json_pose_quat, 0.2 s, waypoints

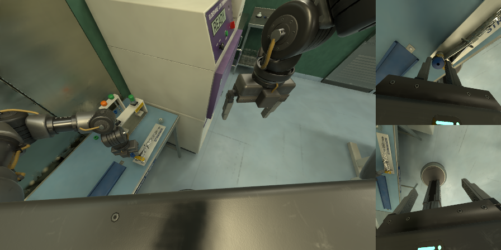R 340 -184 1337, 0 0 -100, 0 -100 0, 110. L 384 286 957, 0 0 -100, 13 -99 0, 35. Camera 121 -4 1625, 55 -3 -83, -6 -100 0
{"right": {"position": [0.340, -0.184, 1.337], "rotation": [0.001, -1.000, 0.000, -0.001], "gripper": 0.110}, "left": {"position": [0.384, 0.286, 0.957], "rotation": [0.002, 0.998, 0.066, -0.001], "gripper": 0.035}}

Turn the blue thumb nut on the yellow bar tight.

{"right": {"rotation": [0.001, -1.000, 0.001, -0.001]}, "left": {"rotation": [0.002, 0.998, 0.067, -0.001], "gripper": 0.019}}
